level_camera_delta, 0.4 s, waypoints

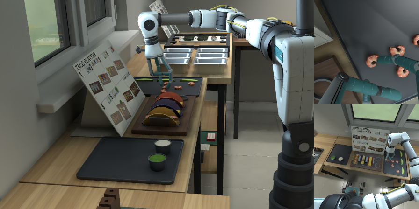R -7 570 1713, 15 99 8, 86 -17 47, 64, tips 0 53 154, 25 15 199, -29 16 200. Camera 614, -2 36 93, 100 4 0

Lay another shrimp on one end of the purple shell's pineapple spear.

R500507511501503500501t500500500i500500500m500500500
